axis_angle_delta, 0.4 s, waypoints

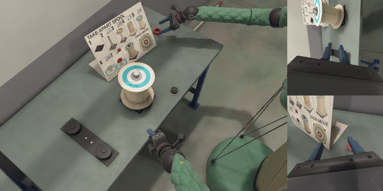R 906 -241 114, 71 43 -56, 52 -85 0, 78. L 544 476 250, 71 -43 -56, -48 29 -83, 24. Camera 326 867 1258, 29 -45 -84, -84 -54 -1

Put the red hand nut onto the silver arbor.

right position: 2.3 -7.0 -4.4; rotation: 0.11 -0.12 -0.99 5.5
left position: 0.0 0.0 0.0
